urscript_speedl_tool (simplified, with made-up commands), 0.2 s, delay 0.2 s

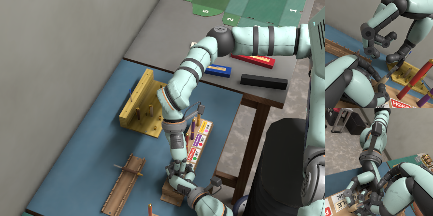R 44 1042 622, 0 100 0, 6 0 -100, 5, tips 17 26 91, 15 52 92, 6 37 62. L 49 1087 656, 7 23 97, 100 -2 -6, 1, tips 15 -29 90, 15 -48 91, 5 -37 54. Base. Camera 1999, 0 78 62, 100 0 0

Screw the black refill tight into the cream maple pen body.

right: speedl(in_tool([-0.001, -0.028, 0.003, 0.00, 0.00, 0.00]), a=5)
right: rq_move(240)
right: set_thumb([0.000, 0.000, 0.000])
right: set_index([0.000, 0.000, 0.000])
right: set_middle([0.000, 0.000, 0.000])
left: speedl(in_tool([0.000, 0.000, 0.000, 0.00, 0.00, 0.00]), a=5)
left: rq_move(255)
left: set_thumb([0.000, 0.000, 0.000])
left: set_index([0.000, 0.000, 0.000])
left: set_middle([0.000, 0.000, 0.000])
set_base([0.000, 0.000, 0.00])
